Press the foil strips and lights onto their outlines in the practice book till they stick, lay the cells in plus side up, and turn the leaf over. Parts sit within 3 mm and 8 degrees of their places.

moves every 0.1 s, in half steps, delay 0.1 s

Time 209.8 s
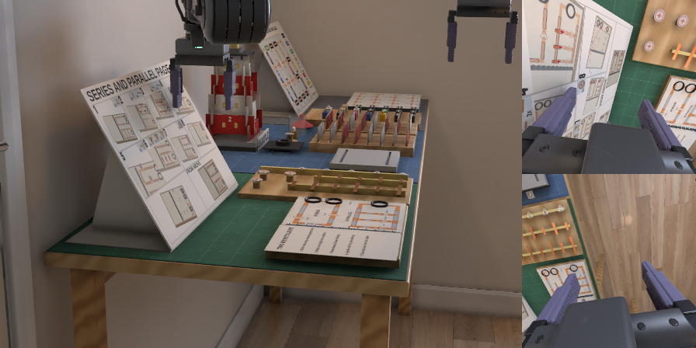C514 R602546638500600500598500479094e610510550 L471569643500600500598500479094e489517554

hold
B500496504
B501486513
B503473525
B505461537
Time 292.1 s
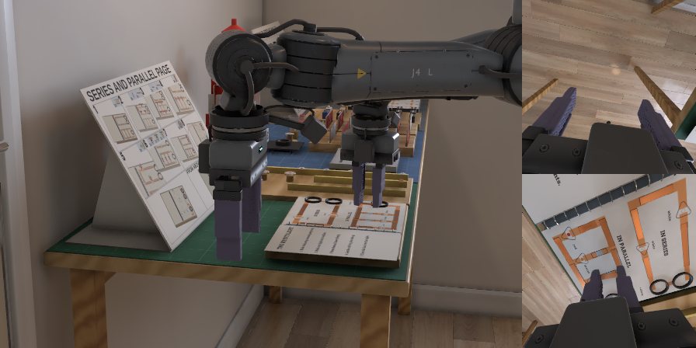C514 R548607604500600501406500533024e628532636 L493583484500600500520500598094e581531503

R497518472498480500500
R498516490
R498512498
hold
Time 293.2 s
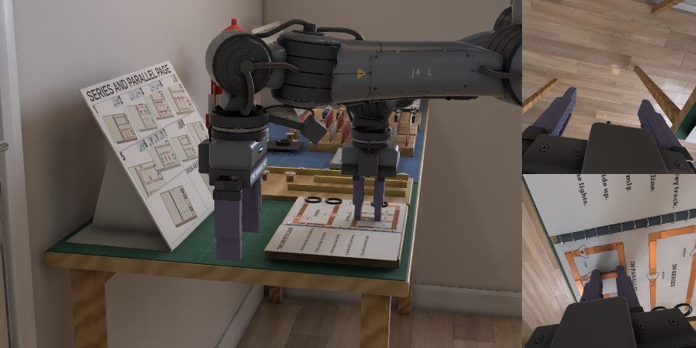C514 R547611598500600500402500521024e623532637 L493583484500600500520500598094e581531503

hold
hold
R500498500
hold
R508496496
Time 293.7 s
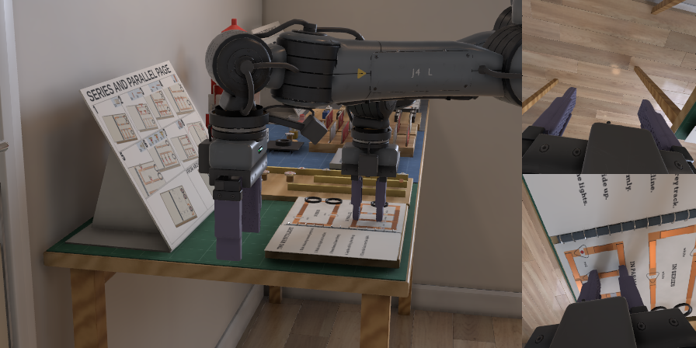C514 R547611598500600500402500521030e623532637 L493583484500600500520500598094e581531503

R522496493500500496500
R528498493498500494500
R522500493
R514502497500500498500
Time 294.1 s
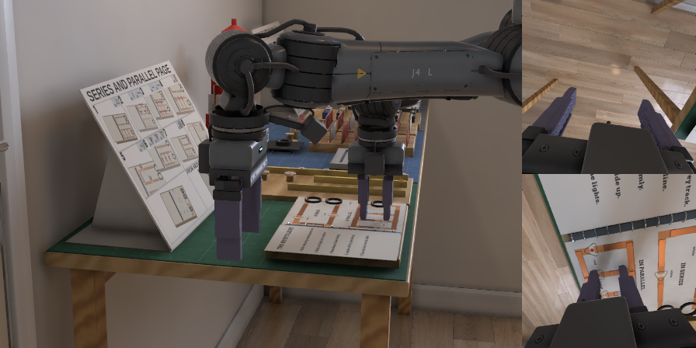C514 R551610597503600499402503521030e626532636 L493583484500600500520500598094e581531503

R506504498
R502506500
R500506500
hold
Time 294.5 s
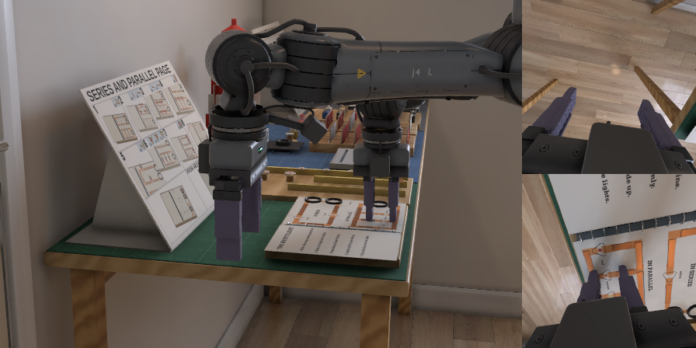C514 R553611597503600499402504521030e627532636 L493583484500600500520500598094e581531503

R502502500
hold
R500502500
hold
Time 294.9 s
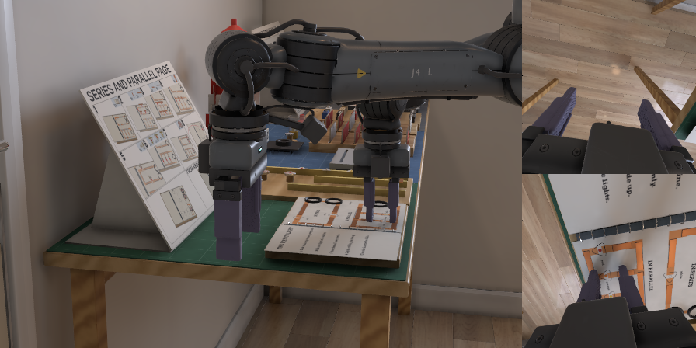C514 R553611597503600499402503521030e627532636 L493583484500600500520500598094e581531503

hold
hold
R500500500
hold
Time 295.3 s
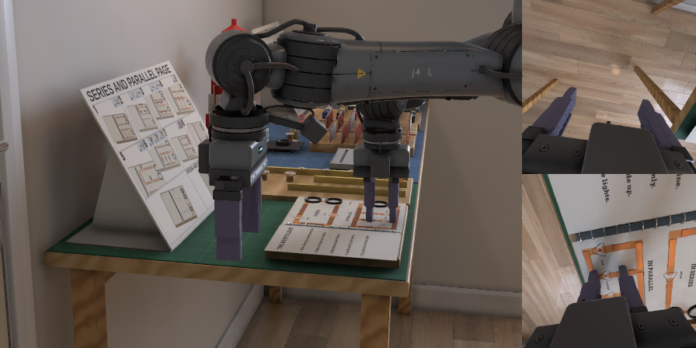C514 R553611597503600499402503521030e627532636 L493583484500600500520500598094e581531503

hold
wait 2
R500492500500500500504
R500482504500502500500
R505480516500512500500
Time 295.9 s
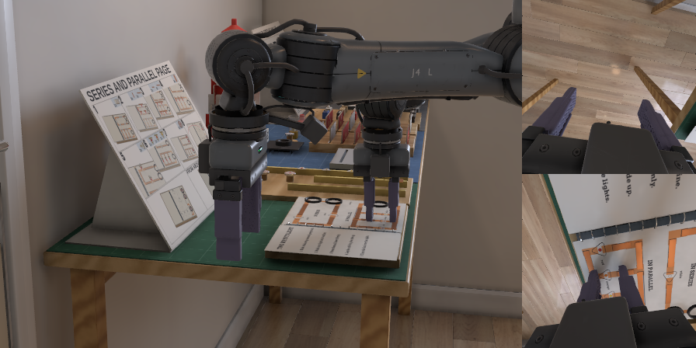C514 R553610597503600499402503521030e627532636 L493583484500600500520500598094e581531503

R513482535500526500500
R521486567500546500500
R526490591500564502500
R532494603502572502500
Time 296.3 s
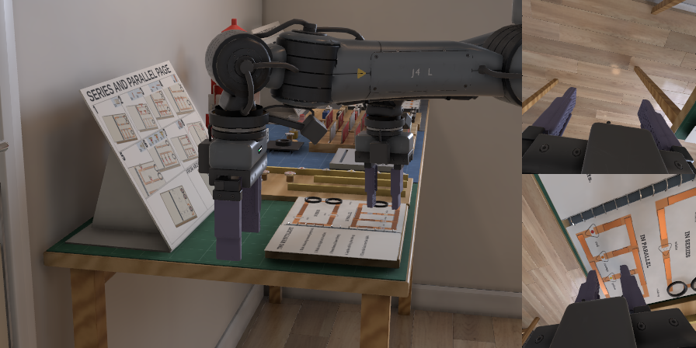C514 R555606605503600498409503541034e635531634 L493583484500600500520500598094e581531503

R532494603502574500500
R530496603502574500500
R530500603502572500500
R530502603504572500500
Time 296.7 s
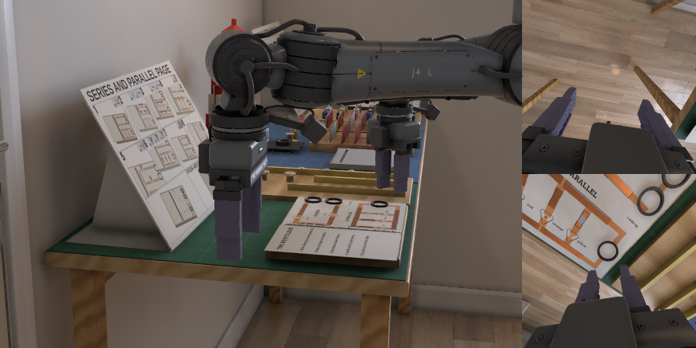C514 R563605628501600498445503583034e648528628 L493583484500600500520500598094e581531503

R530502601504572500500
R528506597502570500500
R527510587502562500500
R518514563502544500500
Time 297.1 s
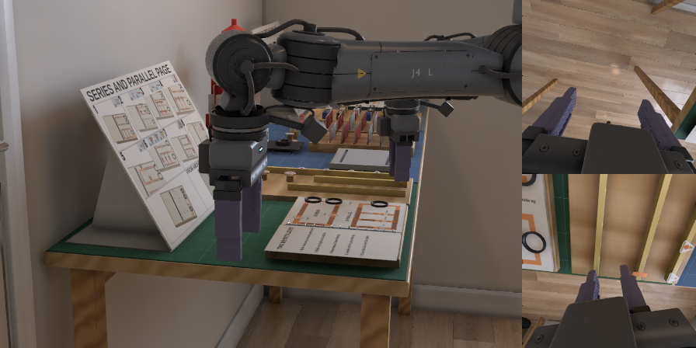C514 R570606651500600499497501600034e649528618 L493583484500600500520500598094e581531503

R508516538502526500500
R501518516502512500500
R500516506502504500500
R500510500
